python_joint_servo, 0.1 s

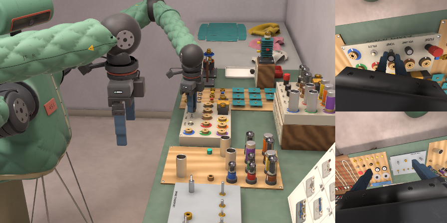R joints 15 118 5 116 124 -96 25, 508 -539 347, 0 0 -100, 0 100 0, 110. L joints 111 47 -108 122 -79 81 -131, 634 152 77, 0 0 -100, 39 92 0, 20. Torso joints 487. Base. Camera 677 -1408 793, -8 90 -42, 100 7 -3
right.servo_j([0.266, 2.057, 0.084, 2.023, 2.157, -1.669, 0.437])
right.gripper.move(0.110)
left.servo_j([1.938, 0.818, -1.880, 2.137, -1.387, 1.407, -2.279])
left.gripper.move(0.020)
torso.move(0.487)
base.move(0.000, 0.000, 0.000)

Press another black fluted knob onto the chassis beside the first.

right.servo_j([0.267, 2.058, 0.084, 2.024, 2.157, -1.670, 0.438])
left.servo_j([1.931, 0.818, -1.883, 2.139, -1.396, 1.404, -2.279])
left.gripper.move(0.000)
